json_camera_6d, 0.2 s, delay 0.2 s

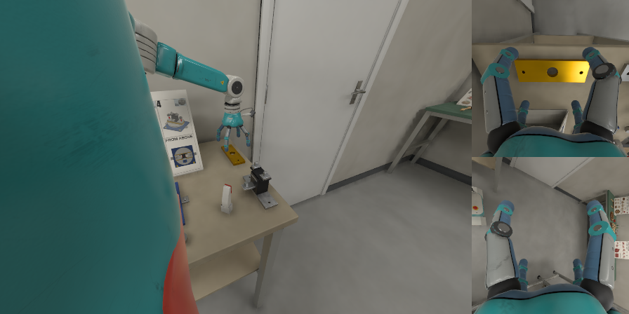R 407 100 -270, 24 16 96, 97 0 -24, 126, tips 0 -73 123, 72 0 123, 0 72 123, -72 0 123. L -12 -66 661, 1 84 55, 93 19 -30, 119, tips 0 67 123, 66 0 123, 0 -66 123, -66 0 123. Base. Head 60 33. Camera 369, 0 -84 -54
{"right": {"position": [0.407, 0.100, -0.270], "rotation": [0.041, -0.986, 0.159, 0.970, 0.001, -0.242], "gripper": 0.126, "thumb": [0.000, -0.073, 0.123], "index": [0.072, 0.000, 0.123], "middle": [0.000, 0.072, 0.123], "ring": [-0.072, 0.000, 0.123]}, "left": {"position": [-0.012, -0.066, 0.661], "rotation": [0.358, -0.512, 0.781, 0.934, 0.189, -0.304], "gripper": 0.119, "thumb": [0.000, 0.067, 0.123], "index": [0.066, 0.000, 0.123], "middle": [0.000, -0.066, 0.123], "ring": [-0.066, 0.000, 0.123]}, "base": [0.000, 0.000, 0.000], "head": [1.041, 0.574]}

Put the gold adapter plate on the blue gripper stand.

{"right": {"position": [0.407, 0.100, -0.270], "rotation": [0.040, -0.987, 0.158, 0.970, 0.001, -0.242], "gripper": 0.126, "thumb": [0.000, -0.073, 0.123], "index": [0.072, 0.000, 0.123], "middle": [0.000, 0.072, 0.123], "ring": [-0.072, 0.000, 0.123]}, "left": {"position": [-0.013, -0.063, 0.660], "rotation": [0.366, -0.510, 0.779, 0.931, 0.193, -0.310], "gripper": 0.112, "thumb": [0.000, 0.061, 0.123], "index": [0.061, 0.000, 0.123], "middle": [0.000, -0.061, 0.123], "ring": [-0.061, 0.000, 0.123]}, "base": [0.000, 0.000, 0.000], "head": [1.038, 0.574]}
